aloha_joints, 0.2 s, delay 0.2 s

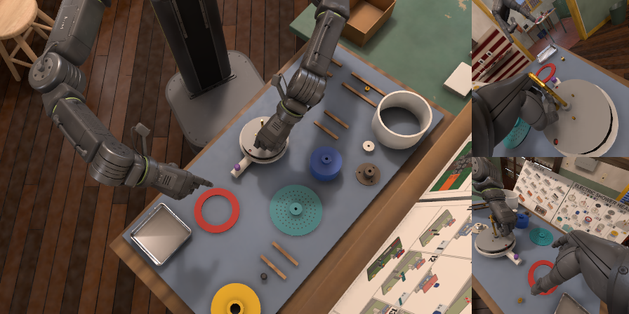R joints 81 46 -67 64 108 -72 -13, 624 -241 1038, -22 31 -92, 82 57 -1, 56, tips 13 -7 104, 12 87 105, 5 37 62, -8 34 55, -18 33 50. L joints 74 18 -78 68 96 -54 -28, 590 -37 924, -6 -11 -99, -34 94 -8, 0, tips 14 -31 90, 17 -42 92, 5 -38 52, -9 -36 47, -18 -35 43. Torso joints 715. Base. Camera 983 -206 1904, -37 8 -92, 45 89 -11
[1.287, 0.311, -1.353, 1.184, 1.669, -0.947, -0.482, 0.00, 0.014, -0.031, 0.090, 0.017, -0.042, 0.092, 0.005, -0.038, 0.052, -0.009, -0.036, 0.047, -0.018, -0.035, 0.043, 1.409, 0.795, -1.176, 1.118, 1.877, -1.251, -0.232, 0.69, 0.013, -0.007, 0.104, 0.012, 0.087, 0.105, 0.005, 0.037, 0.062, -0.008, 0.034, 0.055, -0.018, 0.033, 0.050, 0.715, 0.000, 0.000, 0.000]

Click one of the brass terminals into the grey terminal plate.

[1.287, 0.311, -1.353, 1.185, 1.669, -0.947, -0.481, 0.00, 0.015, -0.035, 0.088, 0.017, -0.038, 0.089, 0.005, -0.038, 0.053, -0.009, -0.035, 0.047, -0.018, -0.034, 0.044, 1.380, 0.842, -1.187, 1.212, 1.837, -1.183, -0.169, 0.65, 0.013, -0.002, 0.103, 0.012, 0.084, 0.105, 0.005, 0.037, 0.062, -0.008, 0.034, 0.055, -0.018, 0.033, 0.050, 0.715, 0.000, 0.000, 0.000]
